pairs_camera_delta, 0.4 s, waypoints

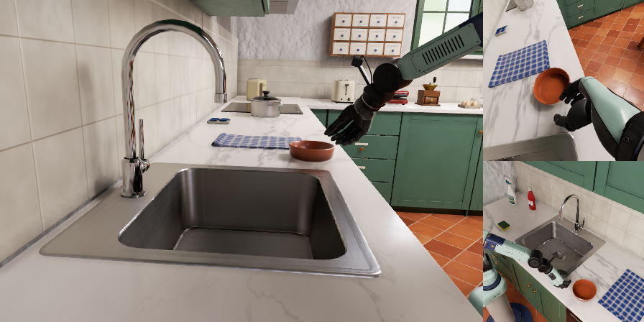R 256 -80 1045, -74 59 31, 46 12 88, 32, tips 15 23 124, 21 71 126, 4 70 125, -13 71 121, -27 73 109. Camera 1187, 2 -97 -25

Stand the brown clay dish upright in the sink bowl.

position x=+38 y=-17 z=+128 rotation rx=-6.1 ry=+20.9 rz=+0.6 thumb thumb_x=+0 thumb_y=+0 thumb_z=+0 index index_x=+0 index_y=+0 index_z=+0 middle middle_x=+0 middle_y=+1 middle_z=+1 little little_x=+0 little_y=+0 little_z=+0
